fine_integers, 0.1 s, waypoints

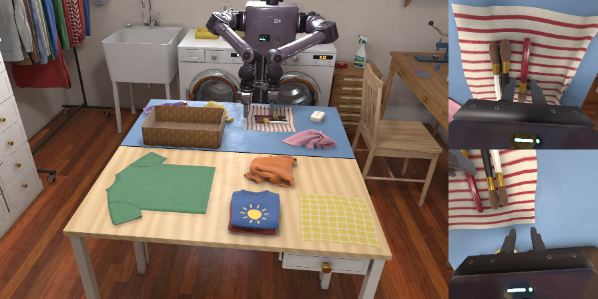R 589 -104 71, 0 0 -100, 100 0 0, 31. L 483 26 42, 0 0 -100, -100 1 0, 30. Base. Camera 2268 -43 870, -85 -8 -51, -10 99 0
58921,-10378,7143,22179,22231,-4,3079,48272,2558,4227,-22045,22344,-15,3043,0,0,0

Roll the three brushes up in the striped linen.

59061,-9974,6738,22135,22153,156,3079,49428,3214,5183,-22021,22335,-12,3043,46,60,3
